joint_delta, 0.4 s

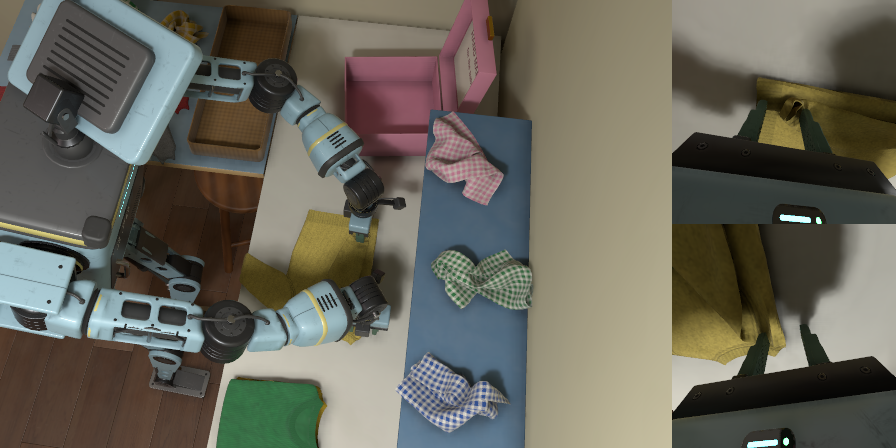R joints 90 3 -100 36 89 -70 -55, 605 -98 801, -1 1 -100, 100 0 -1, 44. L joints 87 20 -92 62 77 -73 40, 574 156 808, 1 1 -100, -8 -100 -1, 46. Torso joints 477. Base. Camera 623 -610 2399, -7 43 -90, 99 13 -1

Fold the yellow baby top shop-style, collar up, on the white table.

R538543504595497473549504 L536525492550521478520503 T499 B500500500
